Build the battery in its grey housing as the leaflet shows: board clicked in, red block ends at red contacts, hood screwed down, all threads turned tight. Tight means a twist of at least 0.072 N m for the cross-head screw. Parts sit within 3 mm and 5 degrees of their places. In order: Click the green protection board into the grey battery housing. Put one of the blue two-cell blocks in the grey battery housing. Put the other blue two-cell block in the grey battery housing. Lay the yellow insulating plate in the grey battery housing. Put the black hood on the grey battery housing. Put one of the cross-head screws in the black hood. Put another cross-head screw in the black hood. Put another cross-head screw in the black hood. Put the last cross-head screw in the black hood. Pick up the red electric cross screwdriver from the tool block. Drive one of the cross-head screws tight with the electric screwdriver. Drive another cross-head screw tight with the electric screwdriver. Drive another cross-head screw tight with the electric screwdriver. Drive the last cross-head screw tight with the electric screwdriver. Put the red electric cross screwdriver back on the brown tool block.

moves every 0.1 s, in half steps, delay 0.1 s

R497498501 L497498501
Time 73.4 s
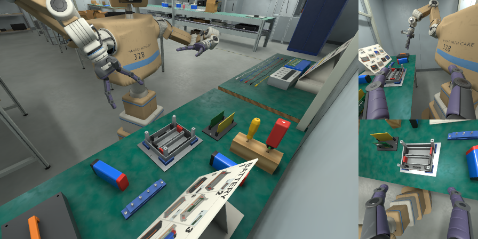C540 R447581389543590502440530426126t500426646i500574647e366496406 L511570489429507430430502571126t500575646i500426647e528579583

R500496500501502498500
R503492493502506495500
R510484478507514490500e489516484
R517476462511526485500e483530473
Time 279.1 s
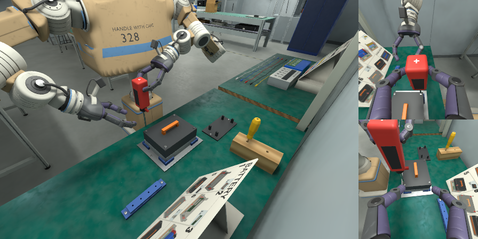C540 R456582352561564545559500420057t500464646i500537647e361531340 L465566377438546436428500570035t500525645i500473647e541558459

L552470451498512499500
L566480440498512499500
L569492437498512499500
L563506441496512498500
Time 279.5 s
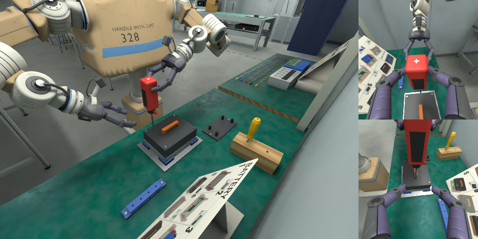C540 R457582352561564545559500420057t500463646i500537647e361531340 L477562366433546442435501576035t500525645i500473647e544549454

L552518451496510498500
L533526469498508499500
L518528488
L506520501499502497500
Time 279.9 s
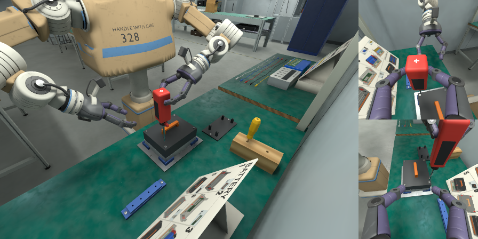C540 R456582352561564545559500420057t500464646i500537647e361530340 L486567356428545447441502581035t500525645i500473647e542541448

L503512503
hold
L498500504500498500500
hold
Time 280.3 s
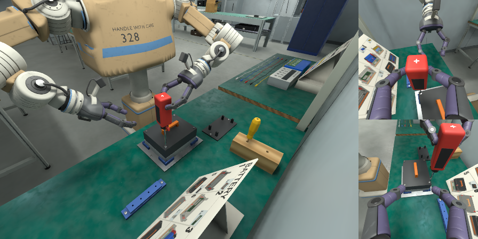C540 R456582352561564545559500420057t500464646i500537647e361530340 L487569356429546447442503581035t500525645i500473647e542541447

L500496504
hold
hold
hold
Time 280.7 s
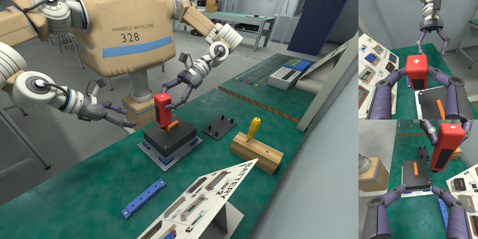C540 R456582352561564545559500420057t500464646i500537647e361530340 L487570356429546447441503581035t500525645i500473647e542542448

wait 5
L498498505
L498502505
L500504504
L500506504
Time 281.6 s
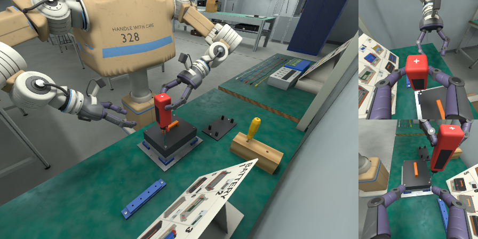C540 R456582352561564545559500420057t500464646i500537647e361530340 L487570356429546447441503581035t500525645i500473647e541542448

L500508504
L500508504
L500504504
L500506504
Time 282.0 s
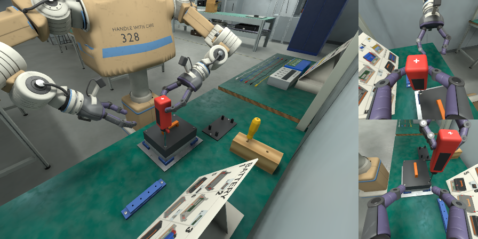C540 R456582352561564545559500420057t500464646i500537647e361530340 L487572356429546447441503581035t500525645i500473647e541543448

Lt500472488
hold
hold
hold
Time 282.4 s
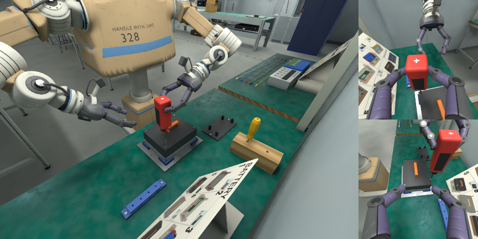C540 R456582352561564545559500420057t500464646i500537647e361530340 L487572356429545447441503581035t500525645i500473647e541543448

L500506504
hold
L499508506
hold
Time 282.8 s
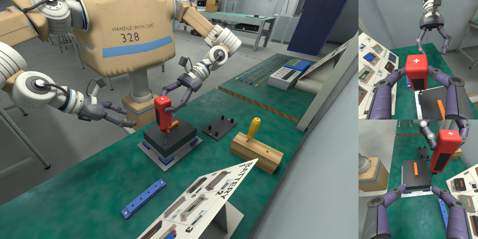C540 R456582352561564545559500420057t500464646i500537647e361531340 L487572356429545447441503581035t500525645i500473647e541543448

hold
hold
L502508505
hold
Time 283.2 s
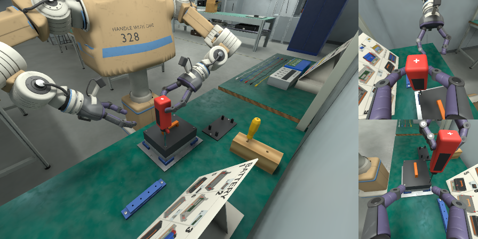C540 R456582352561564545559500420057t500464646i500537647e361531340 L486572356429545446441503581035t500525645i500473647e541543448

L500508504
hold
hold
hold
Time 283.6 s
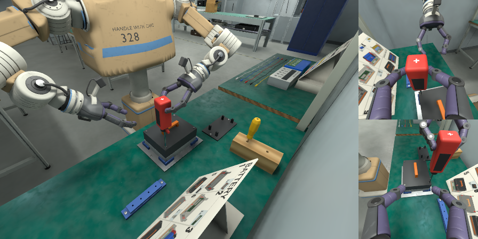C540 R456582352561564545559500420057t500464646i500537647e361531340 L487573356429545446441503581035t500525645i500473647e541543448

hold
hold
L501510507
hold
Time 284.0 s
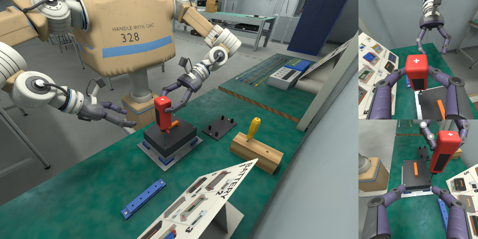C540 R456582352561564545559500420057t500464646i500537647e361531340 L487573356429545446441503581035t500525645i500473647e541543448

L500508504
L500508504
hold
hold
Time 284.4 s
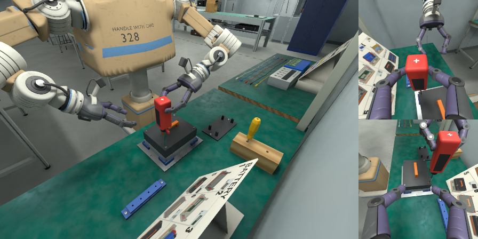C540 R456582352561564545559500420057t500464646i500537647e361531340 L487573356429545446441503581035t500525645i500473647e541543448

hold
hold
hold
Lt500472489i500545476
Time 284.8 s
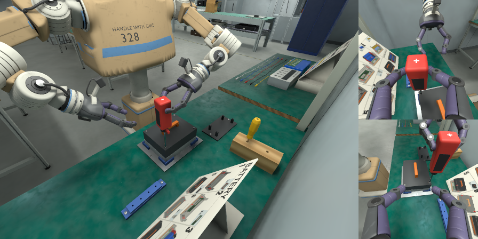C540 R456582352561564545559500420057t500464646i500537647e361531340 L487573356429545446441503581035t500525645i500473647e541543448

hold
hold
hold
hold
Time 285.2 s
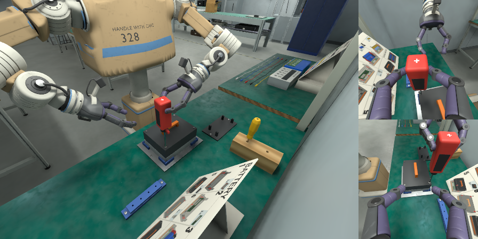C540 R456582352561564545559500420057t500464646i500537647e361531340 L487573356429545447441503581035t500525645i500474647e541543448

hold
hold
hold
hold
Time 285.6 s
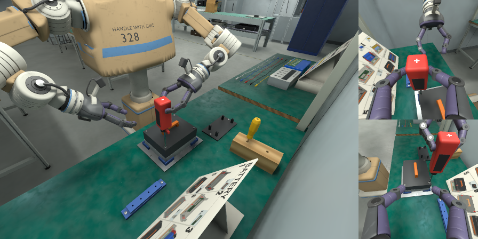C540 R456582352561564545559500420057t500464646i500537647e361531340 L487573356429545447441503581035t500525645i500474647e541543448

hold
hold
hold
hold
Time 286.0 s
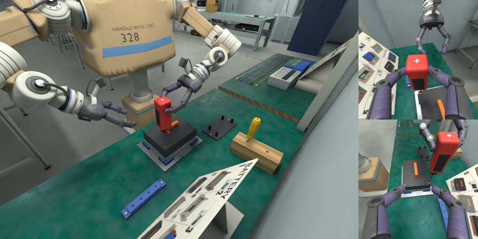C540 R456582352561564545559500420057t500464646i500537647e361531340 L487573356429545447441503581035t500525645i500474647e541544448

hold
hold
hold
hold
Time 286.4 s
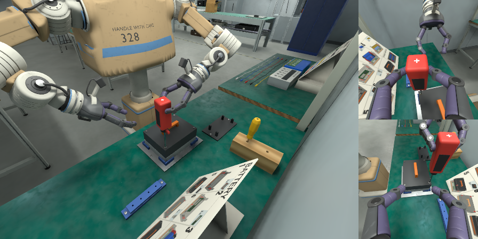C540 R456582352561564545559500420057t500464646i500537647e361530340 L487573356429545447441503581035t500525645i500474647e541544448

hold
hold
hold
hold
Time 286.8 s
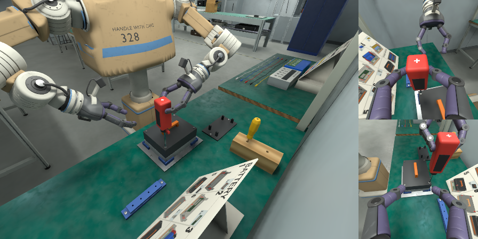C540 R456582352561564545559500420057t500464646i500537647e361530340 L487573356429545447441503581035t500526645i500474646e541544448

hold
hold
hold
Lt500470487i500542477
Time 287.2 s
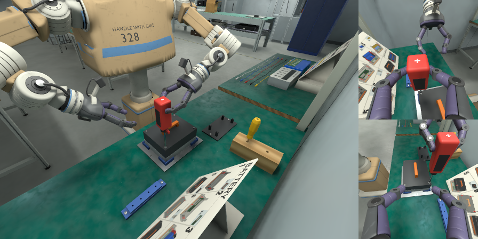C540 R456582352561564545559500420057t500464646i500537647e361530340 L487573356429545446441503581035t500526646i500475646e541544448

hold
Li500541480
hold
hold
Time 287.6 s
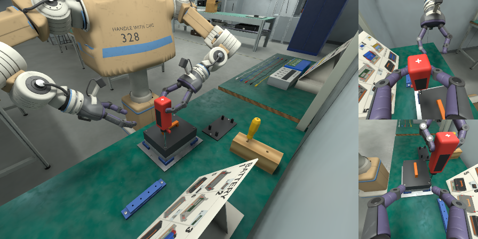C540 R456582352561564545559500420057t500464646i500537647e361530340 L487573356429545446440503580035t500528646i500477644e541544448

Li500539481
hold
L498502505
L498498505
L498494505499504497500t500467486i500538482
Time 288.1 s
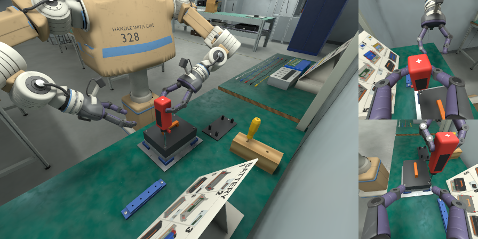C540 R456582352561564545559500420057t500464646i500537647e361530340 L487573356430545445440502580035t500529646i500477644e541544448

L498492505499498497500
L497490507498490499500
L497490507498488499500
L498490505498488499500
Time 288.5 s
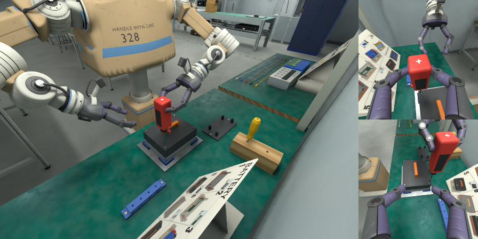C540 R456582352561564546559500420057t500464646i500537647e361530340 L487573356433546442436502577035t500528646i500477645e542547450

L498488505498488499500
L498488505497488501500e506508511
L499494506498488499500i500541480
L500494504500488500500
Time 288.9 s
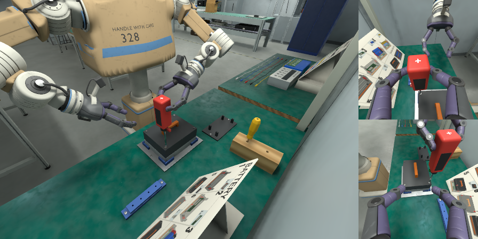C540 R456582352561564545559500420057t500464646i500537647e361530340 L486572356438546436429503571035t500527646i500475646e542550453

L500492504
L500488504
L500486504
L500486504
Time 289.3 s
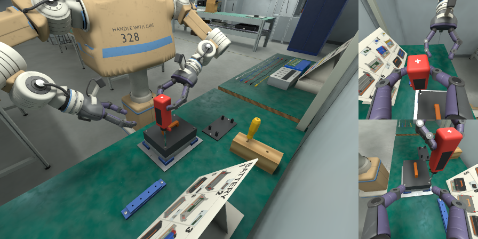C540 R456582352561564545559500420057t500464646i500537647e361530340 L486571356442546432425503566035t500527646i500475646e543551454

hold
hold
hold
hold
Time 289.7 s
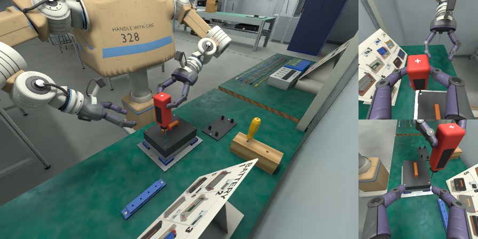C540 R456582352561564545559500420057t500464646i500537647e361530340 L486570356442546432425503566035t500527646i500475646e543550454

hold
L500488504
L501480507
L512470516500504500500
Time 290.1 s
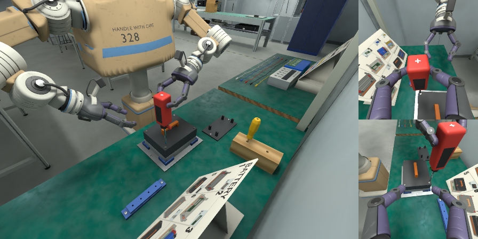C540 R456582352561564545559500420057t500464646i500537647e361530340 L486569356442546433425503566035t500527646i500475646e543550454

L529462528499510502500
L551466549499514502500
L570474568500518500500
L580484577500520500500
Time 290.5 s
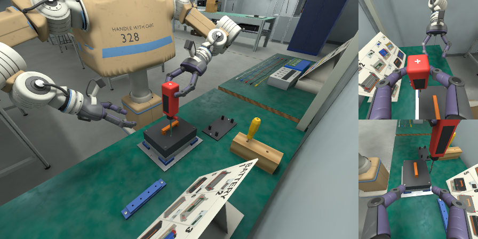C540 R456582352561564546559500420057t500464646i500537647e361530340 L494562364437546437430503571035t500526646i500475646e548547457

L583492578501520503500
L578504576501518503500
L569514567501518503500
L551524549502516501500
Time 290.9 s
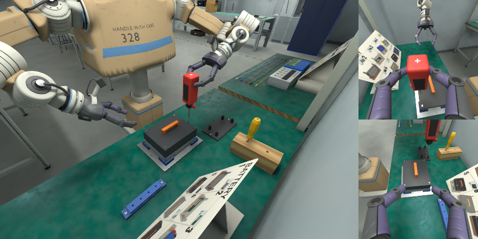C540 R457582352561564545559500420057t500464646i500537647e361530340 L511563380429545446440502580035t500526646i500475646e558543469

L530532531502512501500
L511526516
L503518508
hold
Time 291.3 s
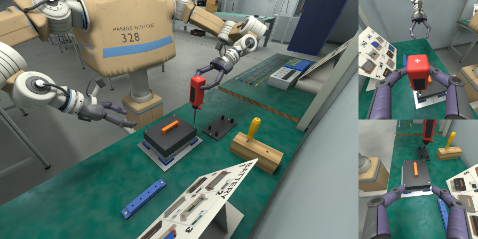C540 R456582352561564545559500420057t500464646i500537647e361530340 L517569385425545452446501584035t500526646i500475646e560542472

L500500504
hold
hold
hold
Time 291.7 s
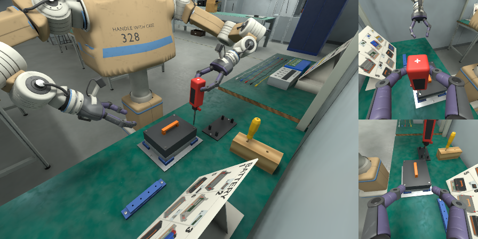C540 R456582352561564545559500420057t500464646i500537647e361530340 L517570385425545452446501584035t500526646i500475646e560542472

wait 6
L499496502
L500498500
L500502500
L499504502
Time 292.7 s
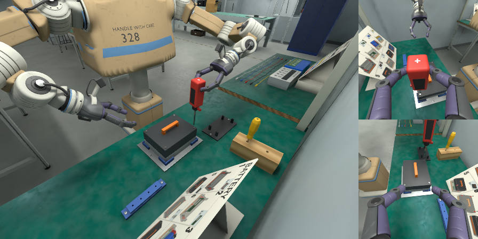C540 R456582352561564545559500420057t500464646i500537647e361530340 L517570385425545452446500584035t500526646i500475646e560542472

L500506504
L500508504
L500508504
L498506504
